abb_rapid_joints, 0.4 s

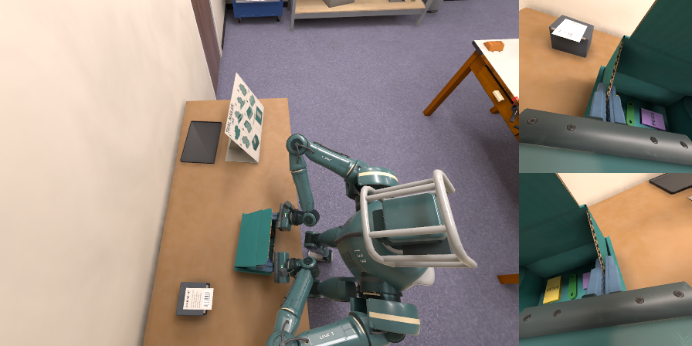R joints 98 25 -126 135 -165 98 130, 440 -101 120, 91 -3 -42, -6 -100 -6, 2. L joints 99 24 -127 136 -164 101 133, 437 111 124, 91 7 -40, 11 -99 7, 2. Torso joints 400. Base. Camera 395 206 1135, 9 -46 -88, -99 -14 -3
T_ROB_R: MoveAbsJ [98.1,24.6,-126.0,135.4,-165.2,98.3,129.8], vmax, fine, tool0;
T_ROB_R: g_MoveTo 2.5;
T_ROB_L: MoveAbsJ [99.2,24.0,-127.5,136.1,-164.5,100.9,133.3], vmax, fine, tool0;
T_ROB_L: g_MoveTo 2.4;
Set_torso [399.7];
Set_base [0.0,0.0,0.0];

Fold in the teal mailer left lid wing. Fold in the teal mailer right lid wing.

T_ROB_R: MoveAbsJ [101.4,24.3,-128.7,136.7,-163.8,96.3,130.1], vmax, fine, tool0;
T_ROB_R: g_MoveTo 15.5;
T_ROB_L: MoveAbsJ [101.4,24.2,-129.7,136.6,-163.9,98.3,132.7], vmax, fine, tool0;
T_ROB_L: g_MoveTo 3.6;
Set_base [0.0,-0.1,0.0];
